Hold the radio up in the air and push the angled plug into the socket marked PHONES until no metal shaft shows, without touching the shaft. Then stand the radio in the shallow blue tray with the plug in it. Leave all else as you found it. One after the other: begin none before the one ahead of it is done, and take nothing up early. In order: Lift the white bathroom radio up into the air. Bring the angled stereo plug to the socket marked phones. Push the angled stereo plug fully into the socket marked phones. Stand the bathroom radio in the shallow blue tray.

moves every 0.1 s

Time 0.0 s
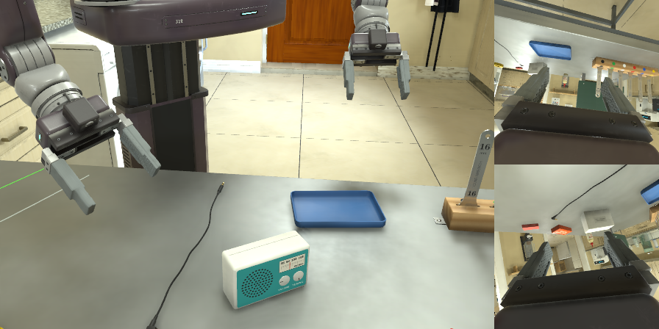C527 R458574374563562453567488574094e421469403 L564568454498567426600496494094e562460499

R500499501 L500499501
R504499501503501502500
R510500500508503504500
R518501499513506507500
R525502498518510510497
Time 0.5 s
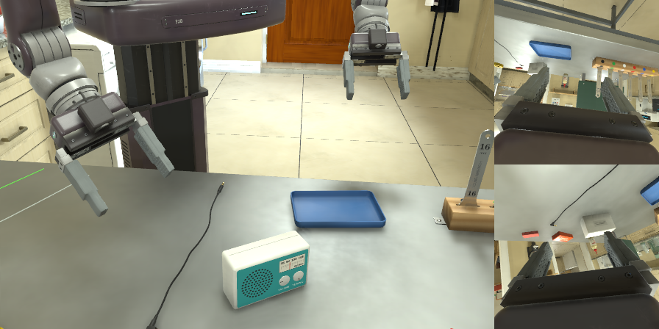C527 R463574373557570458571484569094e429465403 L564568454498567426600496494094e562460499

R529501498519513511500
R529501498518516512500
R527500497516519511500
R527499496513522510500
R526499495510523509500
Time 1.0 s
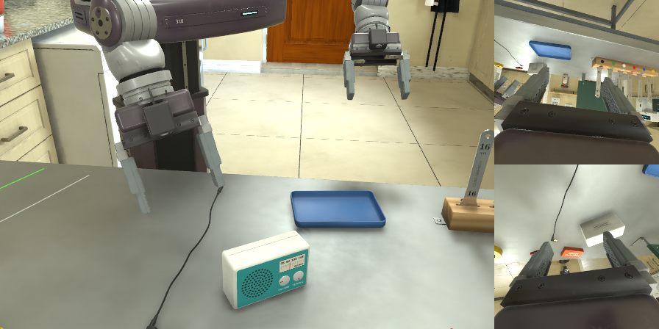C527 R480575371527592470593483531091e455456408 L564568454498567426600496494094e562460499

R524499496508524509497
R522499497507523507500
R520498499505521504500
R517498499503520504500
R517498498502521504500
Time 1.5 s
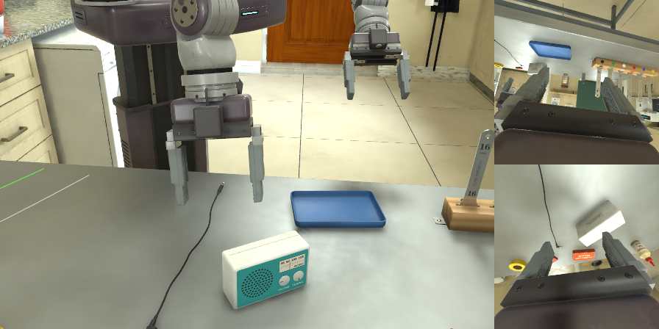C527 R492575370505596474599492489088e467461417 L564568455498567426600496494094e562460499

R519499497503524504500
R521499496503526503500
R521499496502527502497
R520498497501527502500
R519498498501527501500
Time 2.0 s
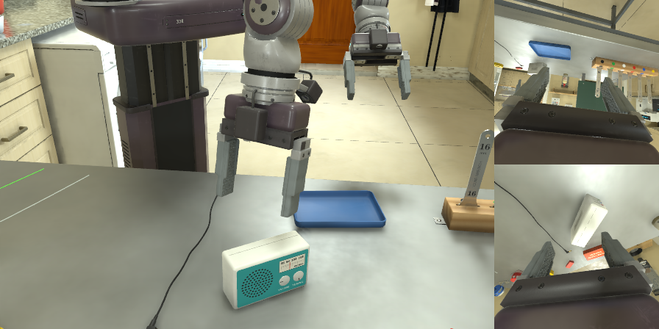C527 R502575368490597480585498447085e477469417 L564568454498567426600496494094e562460499

R520498498501527500500
R520499498501527500500
R519504498500527500500
R518510498500525499500
R511515498500517499500e510524493
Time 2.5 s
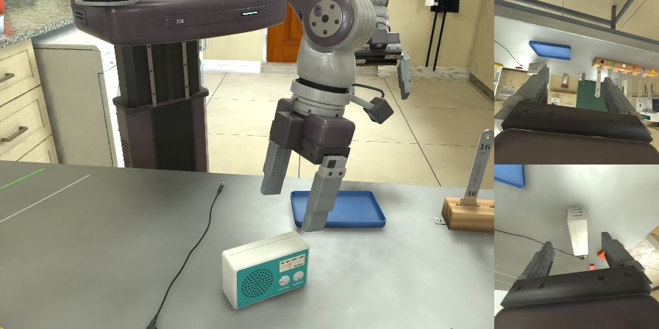C527 R514577367481598491545500411085e485481414 L564568454498567426600496494094e562460499

R502519499e505518494
R498514500e502511497
R497505500e501505499
Re500501499
hold
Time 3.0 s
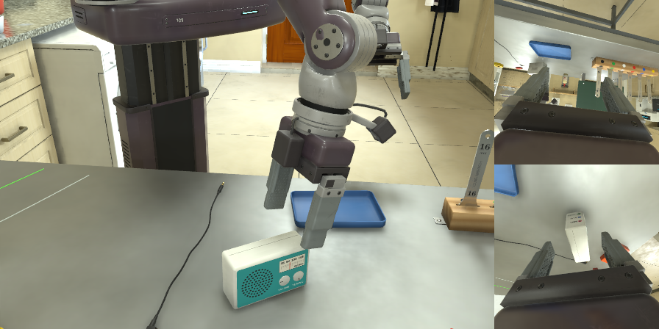C527 R514582366481598491543500410085e486485413 L564568454498567426600496494094e563460499

hold
hold
R499499501
R498498501
hold
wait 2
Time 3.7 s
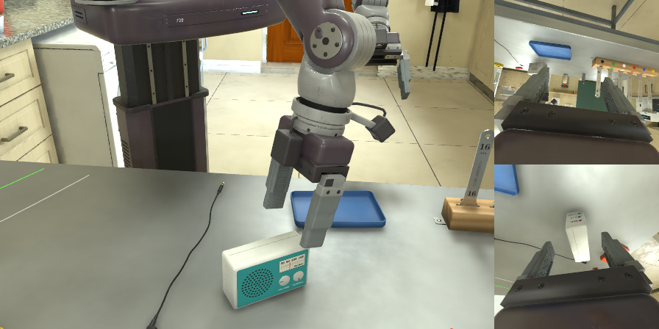C527 R514582366481598491543500410085e486485413 L564568454498567426600496494094e563460499

R499505500500500500496
R498511500500501500491
R496518500
R496522499500500500495
R496525499
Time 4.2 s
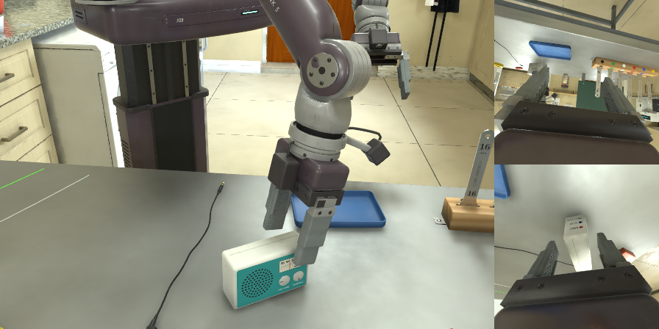C527 R513591366481598491542500409071e486491412 L564568454498567426600496494094e563460499

R496524499500500499497
R497520499
R498513499
R498506500
hold
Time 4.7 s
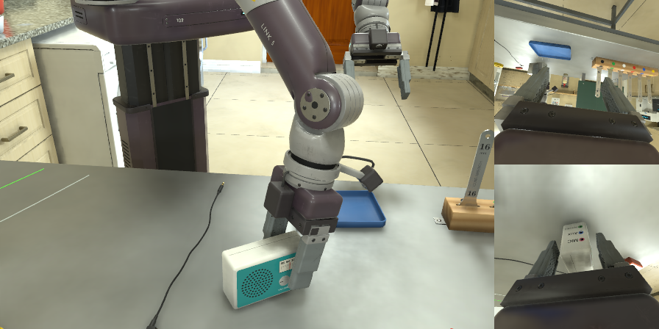C527 R512599365481598492542500409068e486500411 L564568454498567426600496494094e563460499

hold
R499499501500500500460
R499499500500500500460
R499499500500500500460
R499500501500500500490
R499499501500500500490
R499499501500500500490
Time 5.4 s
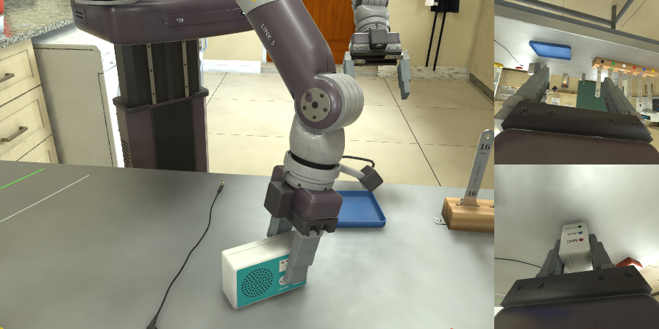C527 R512599365481598492542500409044e486500411 L564568454498567426600496494094e563460499

hold
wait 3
R499490501 L497499497499505497500
R499479501 L496498493498510493500
R499465500 L494497489496516489500
R498459501500499500500 L492497486495520486500
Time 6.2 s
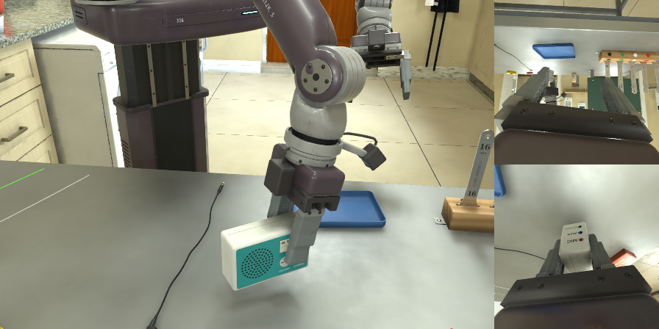C527 R512589365482598491542500409044e486492411 L563567450492565424596484476094e562461498

R499466502502492500500 L492497485495521485500
R500479503505483500500 L492496485495521484500
R500490503506477500500 L492496484494522484500
R500495504507475499500 L492497484494522484500
R501497504507474499500 L492497485493521485500
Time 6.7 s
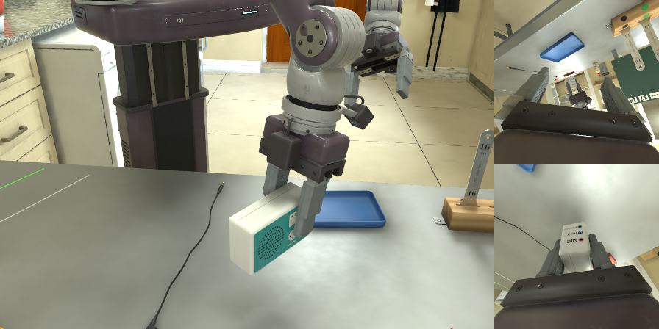C527 R513581367486599494572506431044e484482412 L559566441480562424569454445094e560463493

R501497505506474499500 L492497486493521485497
R500497505506474498500 L492497486492521484500
R500497505506474498500 L492497485492521484500
R500497505505473498500 L492497485492520484500
R501497504504473498500 L492497486492520484500
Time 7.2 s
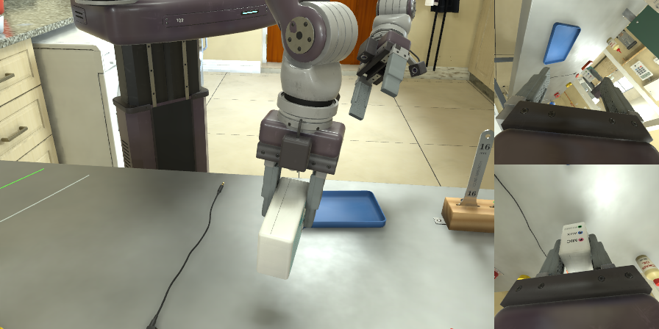C527 R513580369491600498597508476044e483480412 L555565433468559426527431433091e559465488

R501497504504474497500 L493497486491520484500
R500497505505474497500 L493497486490520485500
R500497505504474497500 L493497486490520485500
R501497504503473497500 L493497486490520484500
R501497505503473497500 L493497486490520484500
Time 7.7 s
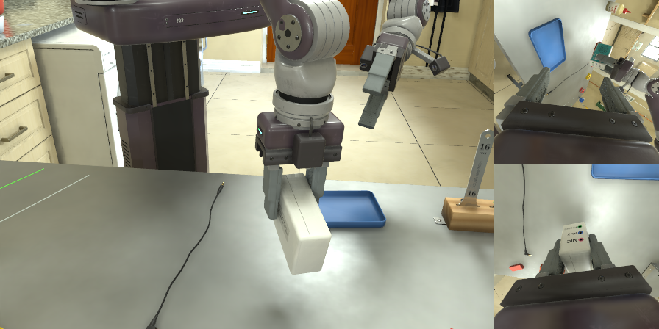C527 R514579371497600502597503526044e482478411 L551564424457557430480418446091e557467484

R500497505503473496500 L493497486490520485497
R500497504502473496500 L493497486489520485500
R501497504502474496500 L493497487489519485500
R501497505502474496500 L493497487489519485500
R500497505501473496500 L493497487489519485500
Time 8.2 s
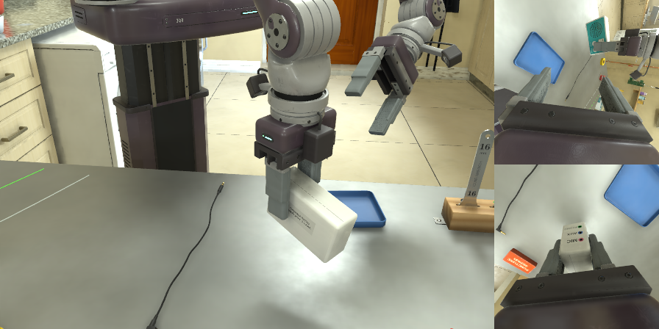C527 R515578373502600506572494570044e480476411 L548563416448558437441422477088e554469479

R500497504501473496500 L494498487488519485500
R501497505501473495500 L494497486488519485500
R501497504500473495500 L494497486488519485500
R501497504499474495500 L493498487488520485497
R501496504499474495500 L494498487488520486500
